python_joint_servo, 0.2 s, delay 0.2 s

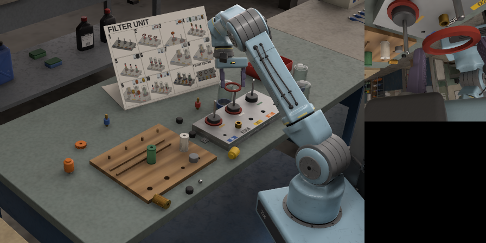R joints 62 46 -35 81 -11 112 -40, 154 -493 994, 7 49 -87, -99 15 0, 58. Torso joints 512. Base. Camera 802 1040 1918, -26 -80 -55, -96 29 4
arm.servo_j([1.087, 0.804, -0.613, 1.405, -0.185, 1.954, -0.695])
arm.gripper.move(0.058)
torso.move(0.512)
base.move(0.000, 0.000, 0.000)

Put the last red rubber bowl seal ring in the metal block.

arm.servo_j([1.310, 0.902, -0.543, 1.166, -0.390, 2.090, -0.951])
arm.gripper.move(0.048)
